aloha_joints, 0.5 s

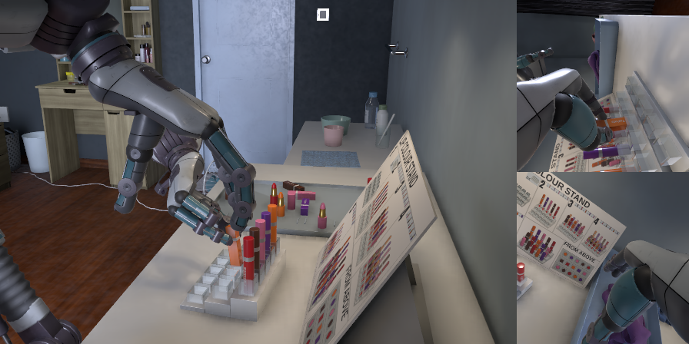R joints 106 75 -85 136 -127 72 -114, 582 -280 252, 0 0 -100, 100 0 0, 119, tips 21 -14 152, 30 130 154, 6 130 155. L joints 44 47 -57 132 12 -33 -29, 552 -7 95, 82 -16 -55, 9 98 -15, 4, tips 23 -41 153, 24 -75 155, 9 -56 79. Torso joints 475. Base. Camera 793 -796 462, -22 93 -30, 97 23 0
[0.763, 0.822, -0.988, 2.305, 0.209, -0.577, -0.505, 0.03, 0.023, -0.041, 0.153, 0.024, -0.075, 0.155, 0.009, -0.056, 0.079, 1.844, 1.318, -1.489, 2.369, -2.214, 1.261, -1.995, 1.00, 0.021, -0.014, 0.152, 0.030, 0.130, 0.154, 0.006, 0.130, 0.155, 0.475, 0.000, 0.000, 0.000]

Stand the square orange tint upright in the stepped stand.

[0.907, 0.786, -1.065, 2.292, 0.361, -0.762, -0.542, 0.00, 0.023, -0.048, 0.151, 0.025, -0.068, 0.153, 0.009, -0.056, 0.079, 1.844, 1.318, -1.488, 2.370, -2.214, 1.259, -1.995, 1.00, 0.021, -0.014, 0.152, 0.030, 0.130, 0.154, 0.006, 0.130, 0.155, 0.475, 0.000, 0.000, 0.000]
